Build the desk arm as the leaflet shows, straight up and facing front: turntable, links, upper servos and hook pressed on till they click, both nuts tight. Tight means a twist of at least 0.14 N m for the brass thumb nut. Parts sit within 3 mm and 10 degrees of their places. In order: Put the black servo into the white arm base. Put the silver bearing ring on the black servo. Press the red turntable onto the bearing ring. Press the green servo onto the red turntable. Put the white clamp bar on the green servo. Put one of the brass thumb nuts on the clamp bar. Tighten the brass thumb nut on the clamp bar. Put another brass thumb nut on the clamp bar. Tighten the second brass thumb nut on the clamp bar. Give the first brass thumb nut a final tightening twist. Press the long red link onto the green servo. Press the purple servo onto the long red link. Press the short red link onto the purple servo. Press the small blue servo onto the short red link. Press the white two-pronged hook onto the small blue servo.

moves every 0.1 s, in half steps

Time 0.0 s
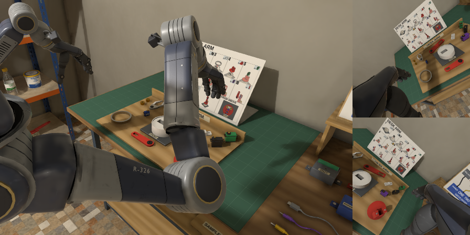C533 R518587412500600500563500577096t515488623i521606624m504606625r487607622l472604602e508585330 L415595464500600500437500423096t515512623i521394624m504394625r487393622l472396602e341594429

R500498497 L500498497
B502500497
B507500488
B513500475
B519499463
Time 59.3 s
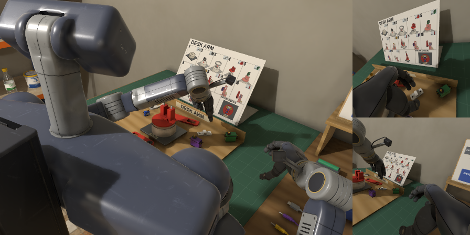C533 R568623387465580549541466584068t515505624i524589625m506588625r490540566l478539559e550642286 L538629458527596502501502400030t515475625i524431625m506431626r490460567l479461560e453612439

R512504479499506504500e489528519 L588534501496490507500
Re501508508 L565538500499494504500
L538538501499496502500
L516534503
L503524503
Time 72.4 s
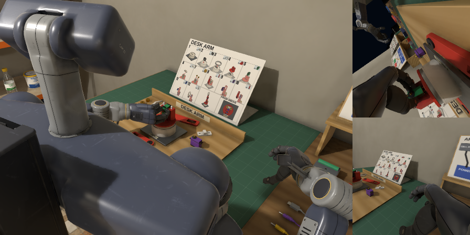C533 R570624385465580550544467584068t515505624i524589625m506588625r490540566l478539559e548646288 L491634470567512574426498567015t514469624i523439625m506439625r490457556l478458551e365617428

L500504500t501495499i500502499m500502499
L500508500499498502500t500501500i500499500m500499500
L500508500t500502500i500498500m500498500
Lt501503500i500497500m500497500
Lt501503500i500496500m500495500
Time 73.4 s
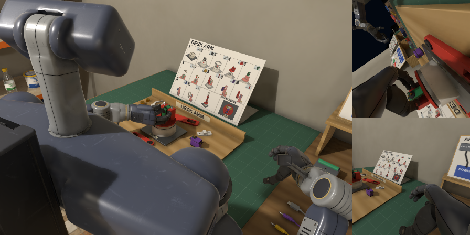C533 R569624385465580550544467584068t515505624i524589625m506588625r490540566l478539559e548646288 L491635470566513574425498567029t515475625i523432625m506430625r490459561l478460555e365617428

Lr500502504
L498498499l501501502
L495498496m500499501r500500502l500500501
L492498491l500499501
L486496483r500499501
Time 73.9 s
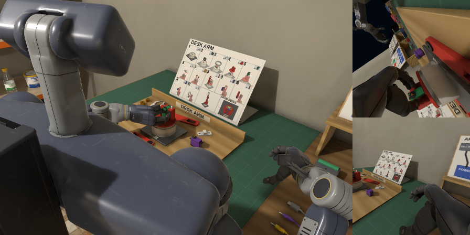C533 R570624385465580550544467584068t515505624i524589625m506588625r490540566l478539559e548646288 L490635469566513574425498567029t515475625i523432625m507429626r490461565l479462558e364617427

L478494476m500502500r500499501l500499501
L472494468m500502499
L469494463m500502499l500500501
L478494473
L492498491
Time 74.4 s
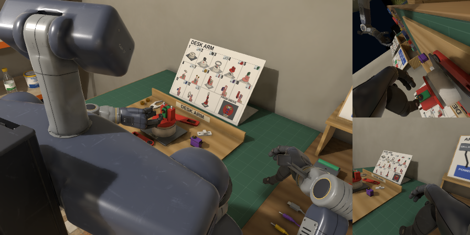C533 R569624384465580550544467584068t515505624i524589625m506588625r490540566l478539559e548646288 L484633462566512574425498567028t515475625i523432625m507431625r490460566l479461560e357616420

hold
hold
hold
Lt500503500i500495501m499503499
Lt500514502i498483503m499515488
Lt500527501i496471501m499525469
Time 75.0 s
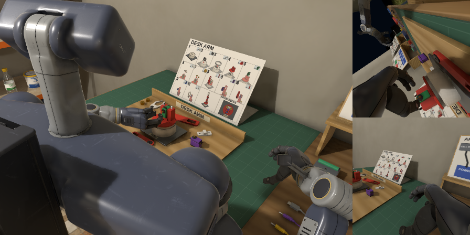C533 R569624385465580550544467584068t515505624i524589625m506588625r490540566l478539559e548646288 L484633462566513574425498567033t515479625i523425627m506437622r490460566l479461560e358616420

Lt500531498i495470497m500519462
Lt500524496i494480495m501508469
Lm501501480
Lt500505499i497497499
Lm500500495
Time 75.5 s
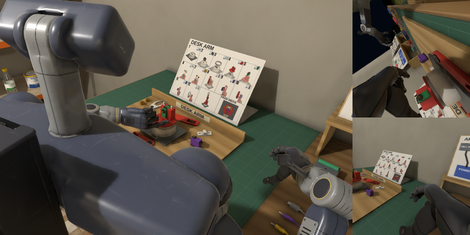C533 R570624385465580550544467584068t515505624i524589625m506588625r490540566l478539559e548646288 L484634462566513574425498567072t515512623i516394623m506456576r490460566l479461560e358616420

hold
L498498499t500492501i500504501
L498488499490500497500t500488502i500512502
L498476499477498493500t500486501
L501462498465494489500t500488500i500514500
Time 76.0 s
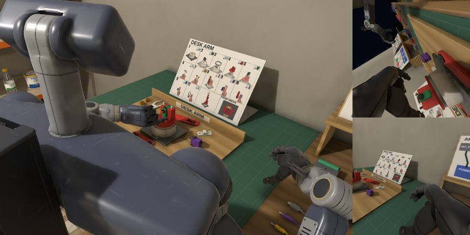C533 R569624385465580550544467584068t515505624i524589625m506588625r490540566l478539559e548646288 L484631462566518573425506566055t515501625i515405625m506456574r490460566l479461560e357613421

L508452499453490484500t500490500i500512500
L521454502448486484500t500489500i500511500
L533462504448484484500t500487500i500512500
L543474505450480484500t500489500i500512500
L547484506452478486500t500491500i500511500
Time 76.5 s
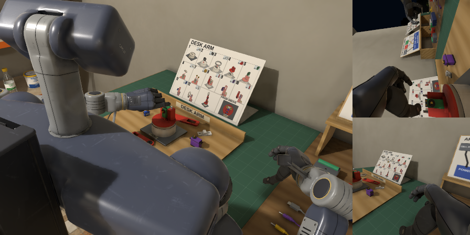C533 R570624385465580550544467584068t515505624i524589625m506588625r490540566l478539559e548646288 L491622463560543568421544542028t515483625i515424625m506456574r490460566l479461560e363605429

L549488505451476487500t500493500i500505500
L549490507451474487500t500498500i500504500
L550494506454472487500i500501500
L550496506455470491500t500496499i500507499m500500499r500500499l500500499
L549496507457468492500t500498500i499501500m500500501r499500500l501500500
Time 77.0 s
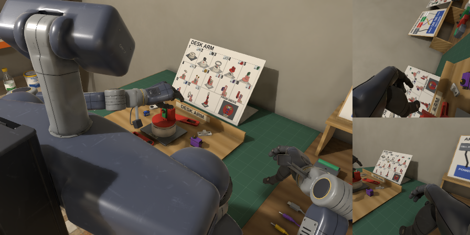C533 R570624385465580550544467584068t515505624i524589625m506588625r490540566l478539559e548646288 L505621465550566556422563496018t515477625i515431625m506456574r490460566l479461559e380610441

L549494507457466492500m500500501e591514535
L549494507458462493500i500498500r500500501l500500501e598504533
L550496509461462496500
L550496509462460499500
L550496509462458499500
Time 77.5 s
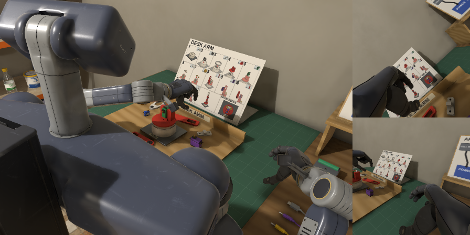C533 R570624385465580550544467584068t515505624i524589625m506588625r490540566l478539559e548646288 L519621467536584540436554445017t515476625i515431625m506456575r490460566l478461560e408611449

L549500507465456501500m500500499e612478504
L548504509466456503500e609472495
L546512508468456504500e607476486
L540522508468454507500e603480477
L529530506471454509500
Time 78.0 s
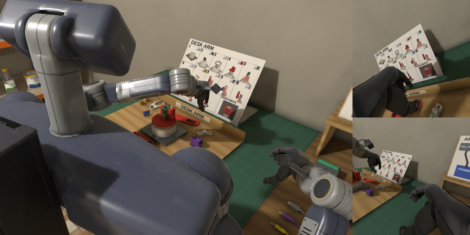C533 R570624384465580550544467584068t515505624i524589625m506588625r490540566l478539559e548646288 L532624469520596521467527410017t515476625i515431625m506456574r490460566l478461560e438605447

L516540503473454511500
L506544502474452512500
L500548503477452515500
L500546503482462511500
L499544502488472508500
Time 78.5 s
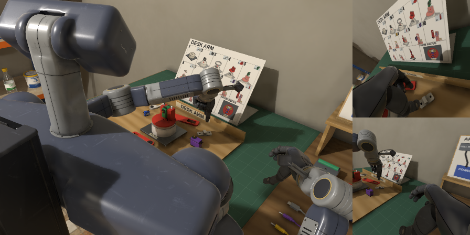C533 R570624384465580550544467584068t515505624i524589625m506588625r490540566l478539559e548646288 L534637469503600503507503400017t515476625i515431625m506456574r490460566l478461560e457604438

L497540500495484506500
L497532500
L497518500
hold
hold
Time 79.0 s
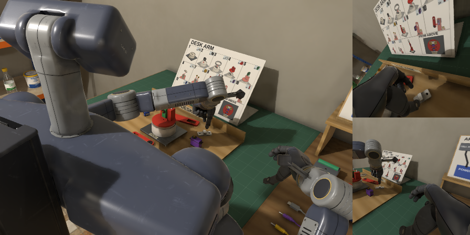C533 R570624384465580550544467584068t515505624i524589625m506588625r490540566l478539559e548646288 L534644469500600501514501401017t515476625i515431625m506456574r490460566l478461560e460607435

hold
hold
hold
L496498499
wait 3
L498510499498502499500
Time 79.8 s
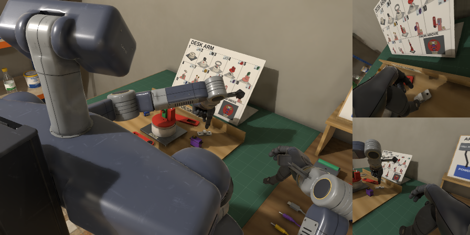C533 R570624384465580550544467584068t515505624i524589625m506588625r490540566l478539559e548646288 L534645469500600500514500401017t515476625i515431625m506456574r490460566l478461560e460607435

L497522497
L497528497e497510500
L498530499e498510499
L497528500e501510498
L497524497
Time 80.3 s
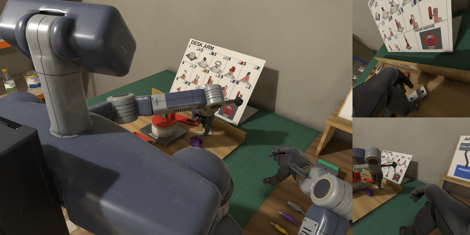C533 R570624384465580550544467584068t515505624i524589625m506588625r490540566l478539559e548646288 L534653469501600500513500401017t515476625i515431625m506456574r490460566l478461560e459610435

L497516497
L497510500
hold
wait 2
Lt500494500i500504500
hold
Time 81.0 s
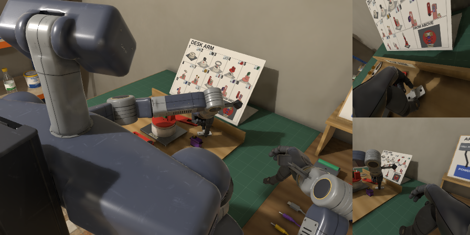C533 R570624384465580550544467584068t515505624i524589625m506588625r490540566l478539559e548646288 L534655469501600500513500401016t515475625i515432625m506456574r490460566l478461560e459612435

Lt500494500i500504500
Lt500495500i500504500
Lt500495500i500504500
Lt500497500i500505500
Lt500496498i500503499r500500499l500500499
Lt501491497i501507498m500500498r500500497l501500498
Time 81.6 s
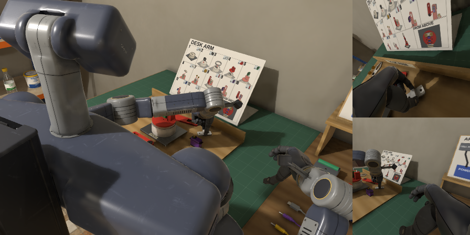C533 R570624384465580550544467584068t515505624i524589625m506588625r490540566l478539559e548646288 L534655469501600500513500401007t515468625i515436626m506457574r490460566l478461560e459611435

Lt501487496i501511496m500500497l501500497
Lt501489497i502511497m500500497r500500497
Lt501488497i502511497m500500497r500500497l501500497
Lm500500497r500500497
Lm500500497r500500497l501499498
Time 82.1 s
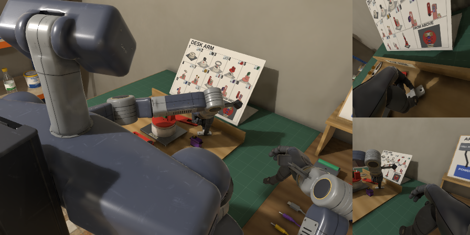C533 R570624384465580550544467584068t515505624i524589625m506588625r490540566l478539559e548646288 L534655469501600500513500401005t515467624i516437625m506456569r490460561l479461555e459611435

Lm500500497r500500497l500500498
hold
L497496497m500500497r500499497l500500498
L497490497
L497482500i501512496m500500497l500499499
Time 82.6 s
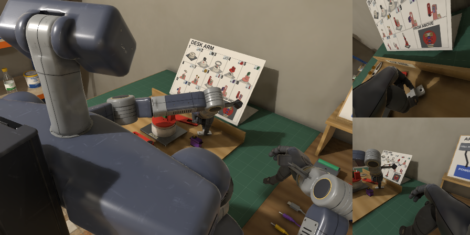C533 R570624384465580550544467584068t515505624i524589625m506588625r490540566l478539559e548646288 L534654469501600500513500401005t515467624i516437625m506456565r490459558l479461552e459611435

L497476500
L490456499500506500500m500499498r499499499l500499499
L479422503500518500500
L458406509500534500500
L433414511499548502500i502511497r500498499l500499499e409476551
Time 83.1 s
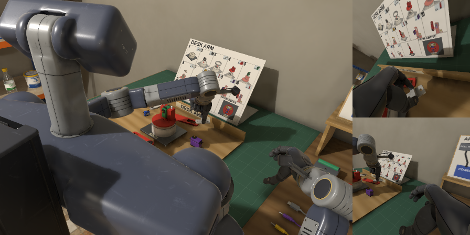C533 R570624384465579550544467584068t515505624i524589625m506588625r490540566l478539559e548646288 L530638470501600500499500400006t515467625i515437625m507455562r490458556l478459551e452606441

L416424515497554500500e392482550
L410430516497558500500e388492539
L409432515498558499500e390496527
L409434515498558499500e396496517
L417452514498550499500
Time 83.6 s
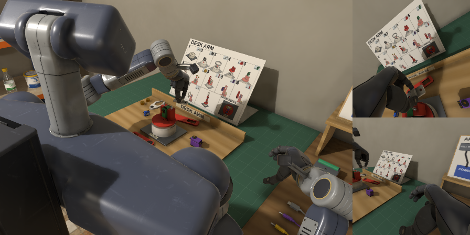C533 R570624385465579550544467584068t515505624i524589625m506588625r490540566l478539559e548646288 L506619474500600499447499415006t515467625i516437625m507455562r490457556l478458551e421603450

L430482511498538499500
L454510508499524502500
L480526504
L496524499
hold
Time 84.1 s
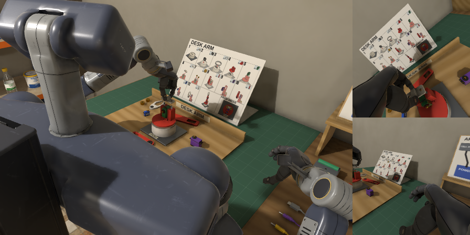C533 R570624385465580550544467584068t515505624i524589625m506588625r490540566l478539559e548646288 L496620476500600499432499427006t515467625i516437625m507455562r490457556l478458551e411609450

L498502499
hold
hold
hold
hold
L497502497501500498500
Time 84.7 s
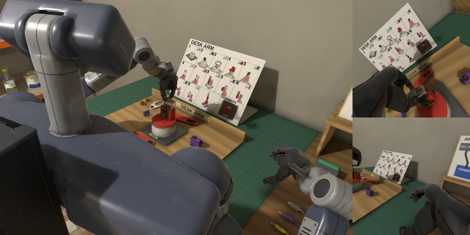C533 R570624385465580550544467584068t515505624i524589625m506588625r490540566l478539559e548646288 L496621476500600499432499427006t515467625i516437625m507455562r490457556l478458551e411609450

L495508496503498497500
L495510496503498497500
L498510496503500497500
L498510496
L497510497
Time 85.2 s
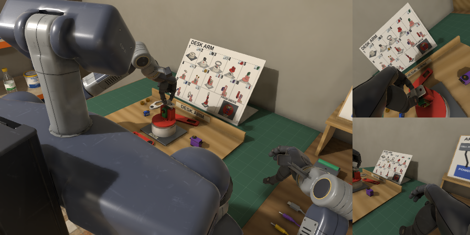C533 R570624385465580550544467584068t515505624i524589625m506588625r490540566l478539559e548646288 L495624476502600500432502426006t515467625i516437625m507455562r490457556l478458551e409612449

L498508499
L498510499
L498510499
L498508499
L498504499
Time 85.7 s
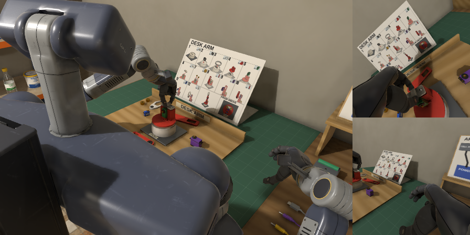C533 R570624385465580550544467584068t515505624i524589625m506588625r490540566l478539559e548646288 L496626476502600500432502426006t515467625i516437625m507455562r490457556l478458551e408614449

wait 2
Lt501494498i501506498
Lt500499500i500501500
Lt500501500i500499500
Lt500503500i500498500
Lt500504500i500497500
Lt500507500i500495500m500501502r500501502l500501501
